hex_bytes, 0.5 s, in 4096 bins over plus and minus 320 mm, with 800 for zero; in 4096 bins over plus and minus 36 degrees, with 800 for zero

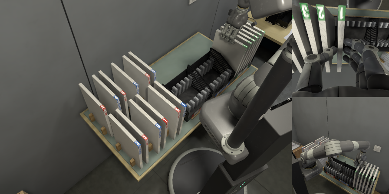R 488 939 1088, -3 100 -3, -74 -4 -67, 18, tips 0 -21 175, 30 19 178, 0 20 178, -30 20 177. Base. Camera 1261, -1 82 58, 100 2 0

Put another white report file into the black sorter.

8169D6733800800800DE38007F8800800809800800807800800800800800800800
